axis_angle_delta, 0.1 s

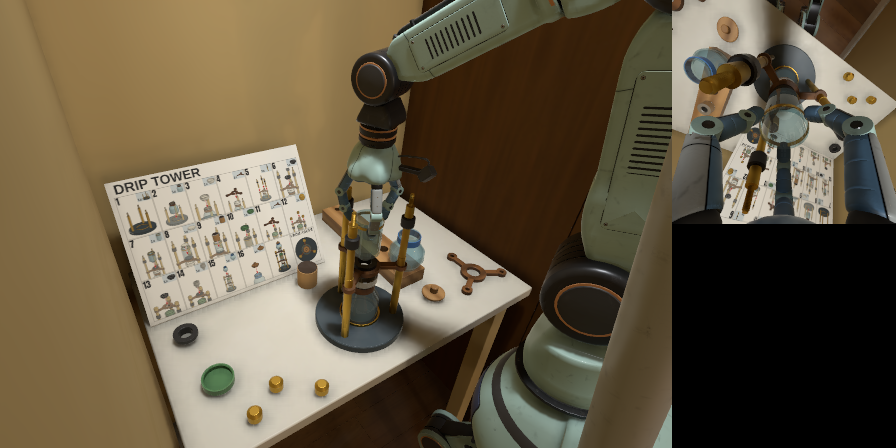R 319 10 258, 0 0 -100, 33 95 0, 52, tips 0 -33 146, 30 17 146, -29 17 146. Base. Camera 15 539 659, 48 -67 -56, -80 -60 4

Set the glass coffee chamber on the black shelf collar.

position: 0.0 -0.1 -0.2; gripper: 3.7; thumb: 0.0 1.5 -0.5; index: -2.0 -1.0 -0.8; middle: 2.0 -1.1 -0.8
base: 0.0 0.0 0.0
